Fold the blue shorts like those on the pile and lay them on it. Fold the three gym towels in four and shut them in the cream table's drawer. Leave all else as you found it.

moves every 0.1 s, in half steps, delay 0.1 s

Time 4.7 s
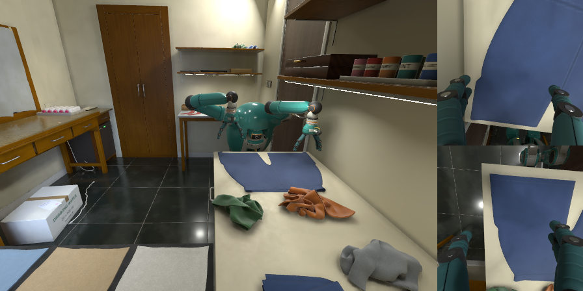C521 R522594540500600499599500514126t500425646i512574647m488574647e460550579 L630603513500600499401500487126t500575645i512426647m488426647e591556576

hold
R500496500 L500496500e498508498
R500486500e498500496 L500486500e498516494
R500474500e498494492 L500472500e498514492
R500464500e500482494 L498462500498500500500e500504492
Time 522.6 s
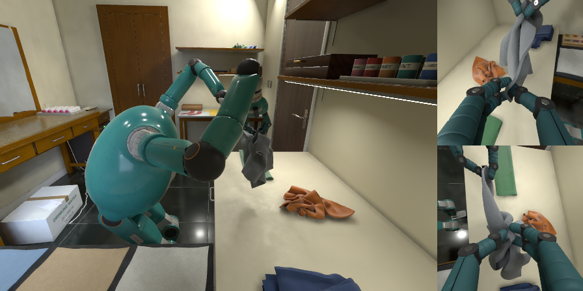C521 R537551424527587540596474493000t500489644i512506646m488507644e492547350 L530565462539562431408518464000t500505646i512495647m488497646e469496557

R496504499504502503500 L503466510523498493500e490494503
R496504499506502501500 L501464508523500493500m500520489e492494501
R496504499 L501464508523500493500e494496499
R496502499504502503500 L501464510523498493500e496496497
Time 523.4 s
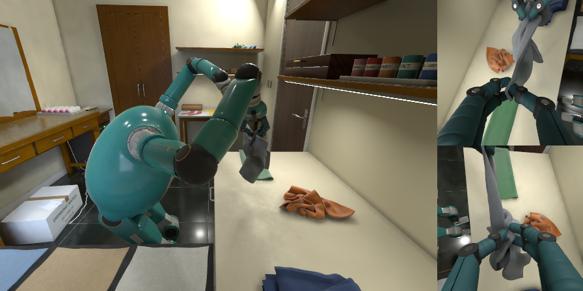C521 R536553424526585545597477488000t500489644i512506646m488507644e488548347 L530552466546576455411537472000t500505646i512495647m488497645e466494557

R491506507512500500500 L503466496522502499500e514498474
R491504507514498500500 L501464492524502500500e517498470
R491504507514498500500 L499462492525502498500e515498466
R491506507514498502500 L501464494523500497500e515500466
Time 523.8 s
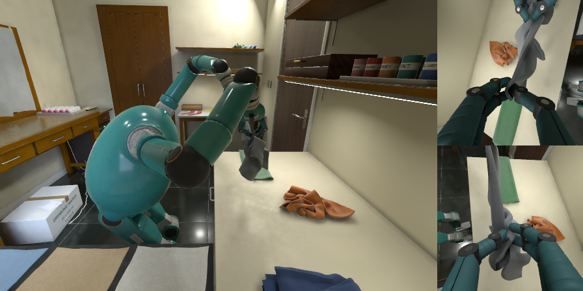C521 R534554425525581552597478487000t500489644i512506646m488507644e483548344 L530543466548582470412544481000t500505646i512495647m488497645e469493551

R491506509512498502500 L501462494522500499500e515500464
R491506507512498500500 L499462494522502499500e514500460
R491506507514498500500 L499464492522502499500e512500457
R491504507514498500500 L501462492523500497500e513500455
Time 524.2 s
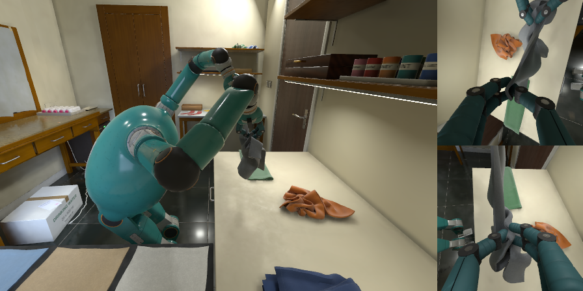C521 R532555427524576560597480486000t500489644i512506646m488507644e478548341 L530535465549586484413548490000t500505646i512495647m488498645e472494543

R491504507512498500500 L501464494523500497500e512500457
R495504505508498501500 L500480498514500498500
hold
R500502500 L500498502500500500500
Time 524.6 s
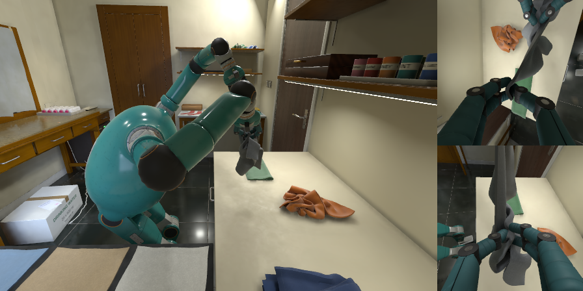C521 R530555429523571567597481486000t500489644i512506646m488507644e472546339 L530528464550587496413550497000t500505646i512495647m488498645e474494535

hold
L500496500
hold
hold
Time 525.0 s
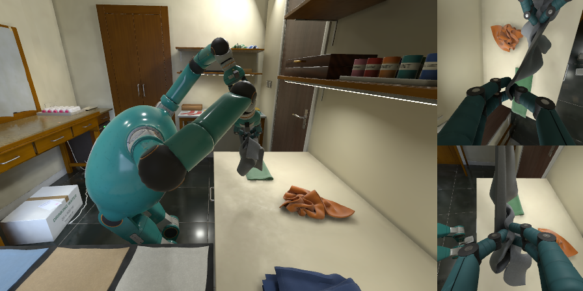C521 R530555429523570567597482486000t500489644i512506646m488507644e472546339 L530528464550587497413550497000t500505646i512495647m488498645e474494535

hold
R500508498t500522487i500484491m500487494
R500512498t500505496i500500498m500502500
R500514498t500484501i500520501m500519503
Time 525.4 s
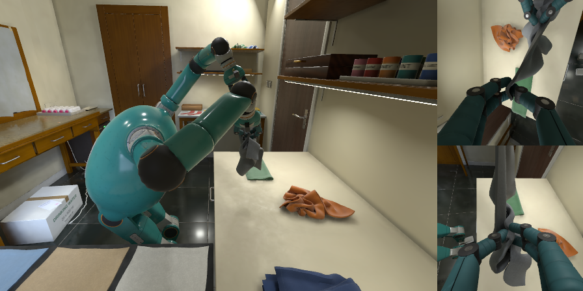C521 R530556429523570567597482486000t500489644i512506646m488507644e472546339 L530528464550587497413550497000t500505646i512495647m488498645e474494535

R500514498t500477501i500524501m500525502
R500508500t500475501i500527500m500525501
Rt500485500i500515500m500513500
R500500500t500496500i500506500m500504500
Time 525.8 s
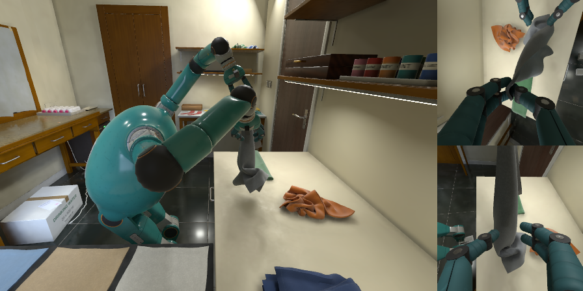C521 R530558429523571567597482486042t500469645i512528647m488529646e471546339 L530528465550587497413550497000t500505646i512495647m488498645e474494535

hold
Ri500499500
hold
hold
